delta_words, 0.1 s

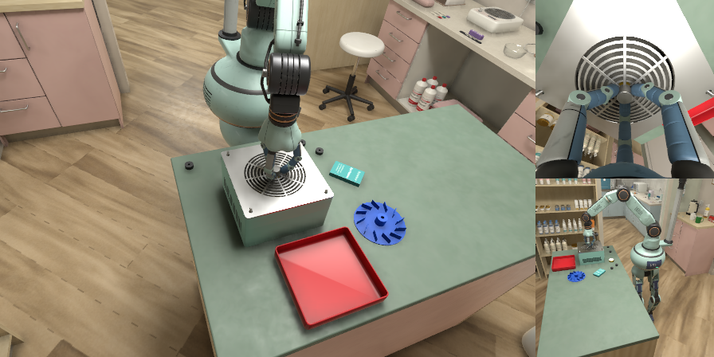R 59 556 543, 0 100 0, 57 0 -82, 21, tips 0 -18 148, 17 10 147, -16 10 147. Base. Camera 1560, 5 74 67, 100 -7 0

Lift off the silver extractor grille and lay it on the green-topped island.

R right 0 close 17t500511495i489494494m512492493 B500500500
